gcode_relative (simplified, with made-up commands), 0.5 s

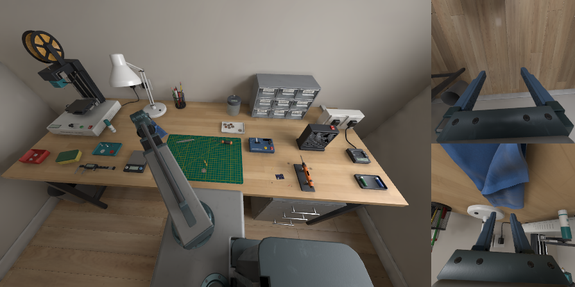R 451 -723 68, 38 -64 -67, 86 51 -1, 32. L 794 170 -10, 0 0 -100, 0 100 0, 80. Camera -33 -77 685, 4 -63 -78, -100 -7 0

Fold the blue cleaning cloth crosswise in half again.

T1 G91 G1 X3.7 Y61.8 Z-0.6 A0.0 B-0.3 C-29.6 S31.6
T2 G91 G1 X0.0 Y-0.1 Z0.0
